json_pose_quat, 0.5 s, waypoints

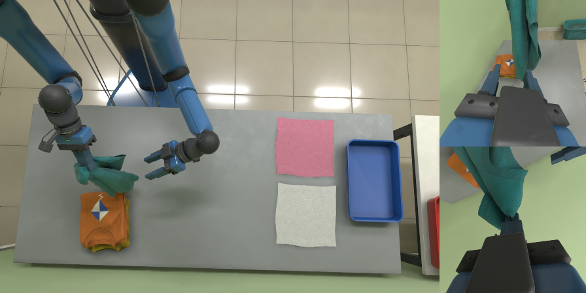R 503 29 456, 69 19 -70, 3 96 28, 4. L 493 187 340, 35 -85 -39, -91 -21 -36, 52. Base. Camera 603 416 1452, -17 0 -99, -4 100 1
{"right": {"position": [0.503, 0.029, 0.456], "rotation": [0.364, 0.065, 0.920, 0.128], "gripper": 0.004}, "left": {"position": [0.493, 0.187, 0.340], "rotation": [0.212, 0.586, -0.592, 0.510], "gripper": 0.052}, "base": [0.000, 0.000, 0.000]}

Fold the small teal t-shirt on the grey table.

{"right": {"position": [0.502, 0.029, 0.456], "rotation": [0.365, 0.064, 0.920, 0.128], "gripper": 0.000}, "left": {"position": [0.474, 0.179, 0.307], "rotation": [0.213, 0.582, -0.585, 0.523], "gripper": 0.043}}
